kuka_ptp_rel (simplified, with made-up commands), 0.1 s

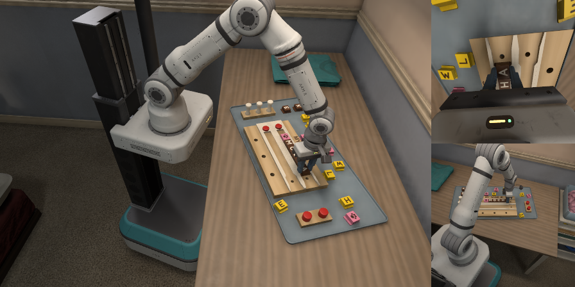R joints -1 39 106 0 34 57, 583 6 49, 0 0 -100, -83 -56 0, 27. Torso joints 479. Base. Camera 512 -708 826, -25 66 -71, 93 36 1

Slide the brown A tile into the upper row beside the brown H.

PTP_REL {A1 -0.16, A2 0.01, A3 -0.03, A4 -0.02, A5 0.01, A6 0.17}
GRIP(38.9)
